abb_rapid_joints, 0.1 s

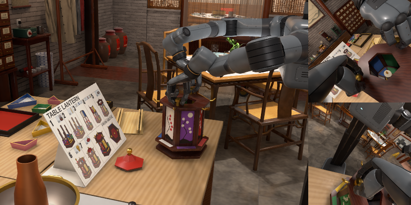R joints 79 38 -72 85 123 -91 -94, 494 -17 261, 0 -1 -100, -91 41 0, 20, tips 16 28 123, 25 64 125, 6 65 124, -13 40 66. L joints 63 81 -81 133 42 -52 68, 519 150 252, -2 0 -100, -95 30 2, 16, tips 18 -31 123, 25 -64 124, 6 -63 123, -13 -41 65. Torso joints 788. Base. Camera 287 1460 712, 23 -91 -33, -97 -26 3
T_ROB_R: MoveAbsJ [79.0,38.5,-72.1,85.5,123.2,-90.6,-94.0], vmax, fine, tool0;
T_ROB_R: g_MoveTo 19.9;
T_ROB_R: Set_thumb [16.2,27.9,123.5];
T_ROB_R: Set_index [25.0,63.9,124.5];
T_ROB_R: Set_middle [5.6,64.6,124.0];
T_ROB_R: Set_ring [-13.1,40.1,66.4];
T_ROB_L: MoveAbsJ [62.8,80.7,-80.6,133.1,42.4,-51.9,67.6], vmax, fine, tool0;
T_ROB_L: g_MoveTo 16.0;
T_ROB_L: Set_thumb [17.9,-30.8,122.8];
T_ROB_L: Set_index [25.0,-63.5,123.8];
T_ROB_L: Set_middle [5.6,-63.1,123.3];
T_ROB_L: Set_ring [-13.2,-40.6,65.3];
Set_torso [788.4];
Set_base [0.0,0.0,0.0];

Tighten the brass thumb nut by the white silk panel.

T_ROB_R: MoveAbsJ [76.8,46.4,-72.2,94.2,123.0,-76.0,-76.6], vmax, fine, tool0;
T_ROB_R: g_MoveTo 2.8;
T_ROB_R: Set_thumb [19.2,51.9,115.5];
T_ROB_R: Set_index [24.0,51.9,120.5];
T_ROB_R: Set_middle [5.6,55.6,120.0];
T_ROB_R: Set_ring [-13.1,40.1,63.9];
T_ROB_L: MoveAbsJ [69.8,83.7,-85.8,129.6,61.6,-36.4,35.7], vmax, fine, tool0;
T_ROB_L: g_MoveTo 0.0;
T_ROB_L: Set_thumb [19.9,-54.8,113.8];
T_ROB_L: Set_index [24.0,-53.5,120.8];
T_ROB_L: Set_middle [5.6,-54.2,119.3];
T_ROB_L: Set_ring [-13.2,-40.6,62.3];
Set_torso [789.7];
Set_base [0.1,0.0,0.0];
